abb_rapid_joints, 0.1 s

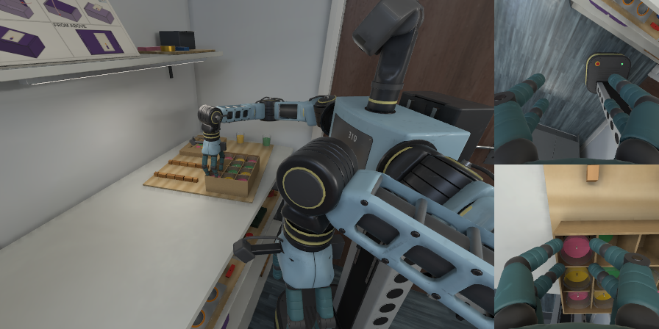R joints 71 55 -68 100 -100 98 -29, 487 -266 98, 0 0 -100, -33 -94 0, 31, tips 18 -24 131, 19 23 131, -19 24 131, -19 -24 131. L joints 122 90 -101 131 -76 105 -47, 331 330 209, 0 0 -100, 0 -100 0, 76, tips 19 46 131, 19 -46 131, -19 -46 131, -19 46 131. Torso joints 703. Base. Camera 423 534 555, -7 -87 -48, -100 8 1
T_ROB_R: MoveAbsJ [71.3,55.3,-68.4,99.7,-99.5,97.7,-29.0], vmax, fine, tool0;
T_ROB_R: g_MoveTo 31.1;
T_ROB_R: Set_thumb [18.4,-24.0,131.4];
T_ROB_R: Set_index [18.6,23.3,131.4];
T_ROB_R: Set_middle [-18.6,23.9,130.7];
T_ROB_R: Set_ring [-18.6,-24.0,131.3];
T_ROB_L: MoveAbsJ [121.8,89.6,-101.0,130.9,-75.7,105.4,-46.9], vmax, fine, tool0;
T_ROB_L: g_MoveTo 76.5;
T_ROB_L: Set_thumb [18.6,46.4,131.2];
T_ROB_L: Set_index [18.6,-46.3,131.0];
T_ROB_L: Set_middle [-18.6,-46.1,131.2];
T_ROB_L: Set_ring [-18.6,46.2,131.5];
Set_torso [702.5];
Set_base [0.0,0.0,0.0];

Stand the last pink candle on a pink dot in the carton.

T_ROB_R: MoveAbsJ [72.0,59.6,-66.9,101.2,-97.6,99.1,-31.7], vmax, fine, tool0;
T_ROB_R: g_MoveTo 34.8;
T_ROB_R: Set_thumb [18.4,-28.4,131.4];
T_ROB_R: Set_index [18.6,26.2,131.4];
T_ROB_R: Set_middle [-18.6,26.5,131.2];
T_ROB_R: Set_ring [-18.6,-27.8,131.7];
T_ROB_L: MoveAbsJ [121.9,89.6,-100.9,131.0,-75.7,105.5,-46.7], vmax, fine, tool0;
T_ROB_L: g_MoveTo 76.1;
T_ROB_L: Set_thumb [18.6,46.2,131.3];
T_ROB_L: Set_index [18.6,-46.0,131.1];
T_ROB_L: Set_middle [-18.6,-46.8,131.5];
T_ROB_L: Set_ring [-18.6,46.6,131.5];
